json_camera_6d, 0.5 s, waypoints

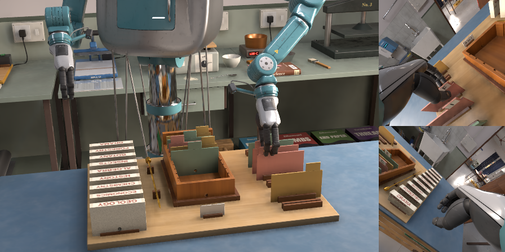R -340 -94 1529, 3 93 36, 17 35 -92, 25, tips 15 27 125, 21 66 125, 4 67 125. L 207 61 1455, 3 93 36, -17 -35 92, 21, tips 16 -29 124, 21 -65 125, 4 -65 125. Base. Camera 690, -3 -93 -36
{"right": {"position": [-0.340, -0.094, 1.529], "rotation": [0.985, -0.085, 0.150, 0.170, 0.346, -0.923], "gripper": 0.025, "thumb": [0.015, 0.027, 0.125], "index": [0.021, 0.066, 0.125], "middle": [0.004, 0.067, 0.125]}, "left": {"position": [0.207, 0.061, 1.455], "rotation": [-0.985, 0.085, -0.149, -0.169, -0.349, 0.922], "gripper": 0.021, "thumb": [0.016, -0.029, 0.124], "index": [0.021, -0.065, 0.125], "middle": [0.004, -0.065, 0.125]}, "base": [0.000, 0.000, 0.000]}

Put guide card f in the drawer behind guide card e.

{"right": {"position": [-0.340, -0.094, 1.529], "rotation": [0.985, -0.086, 0.149, 0.170, 0.346, -0.923], "gripper": 0.025, "thumb": [0.015, 0.026, 0.124], "index": [0.021, 0.067, 0.125], "middle": [0.004, 0.067, 0.125]}, "left": {"position": [0.207, 0.061, 1.455], "rotation": [-0.986, 0.080, -0.148, -0.166, -0.344, 0.924], "gripper": 0.007, "thumb": [0.016, -0.038, 0.124], "index": [0.021, -0.058, 0.125], "middle": [0.004, -0.058, 0.125]}, "base": [0.000, 0.000, 0.000]}
